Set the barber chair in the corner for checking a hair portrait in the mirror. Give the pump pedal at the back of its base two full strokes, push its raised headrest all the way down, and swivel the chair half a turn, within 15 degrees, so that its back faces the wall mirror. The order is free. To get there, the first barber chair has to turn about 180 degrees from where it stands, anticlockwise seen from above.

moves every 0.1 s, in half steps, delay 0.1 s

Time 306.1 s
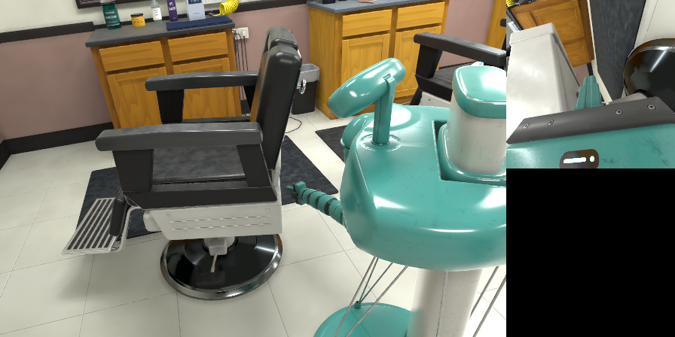C528 R522765663447522582512598482000e582740563

R470552402496494498500
R466548400496494498500
R464546399496494498500
R460540401496492498500
R458536401496492498500
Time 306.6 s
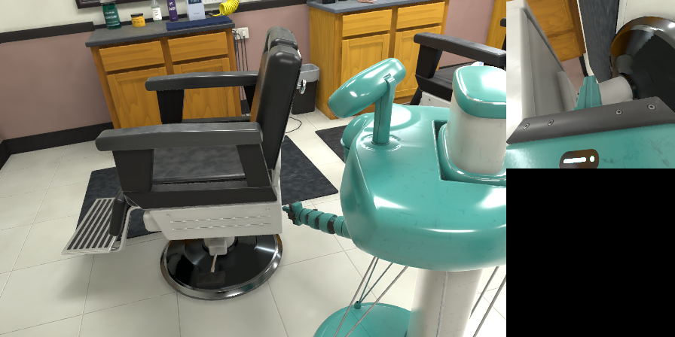C528 R513778638443526578515597478000e587745550

R456532401498494498500
R454528399498494498500
R450522400498494498500
R452518402500496496500
R449512398500496496500
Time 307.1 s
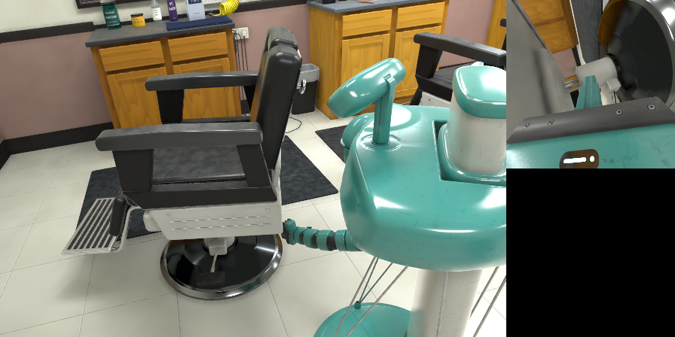C528 R501785612440529575518596477000e587749540

R450508400498496498500
R450502402498496498500
R448496400500494498500
R448492400500494496500
R446484404502496496500
